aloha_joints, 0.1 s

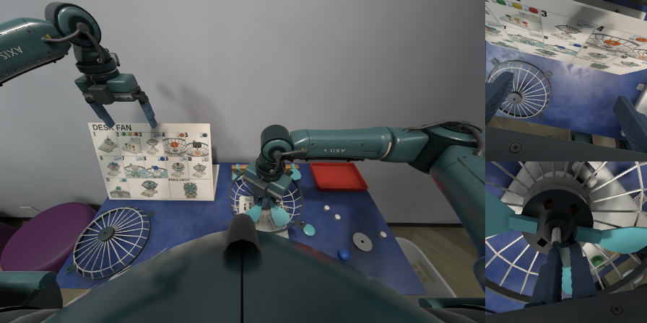R joints 79 30 -93 116 -96 84 -59, 339 -56 956, -10 6 -99, -58 -81 1, 11. L joints 103 54 -90 90 -82 101 -144, 490 309 1127, -1 1 -100, -1 -100 -1, 110. Torso joints 463. Base. Head 0 48. Camera 108 0 1389, 67 0 -74, 0 -100 0
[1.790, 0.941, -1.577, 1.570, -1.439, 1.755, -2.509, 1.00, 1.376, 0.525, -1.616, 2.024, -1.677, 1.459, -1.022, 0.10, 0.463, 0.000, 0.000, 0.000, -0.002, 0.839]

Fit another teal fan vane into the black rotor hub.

[1.790, 0.941, -1.577, 1.570, -1.439, 1.755, -2.509, 1.00, 1.373, 0.521, -1.619, 2.021, -1.683, 1.457, -1.020, 0.00, 0.463, 0.000, 0.000, 0.000, -0.003, 0.838]
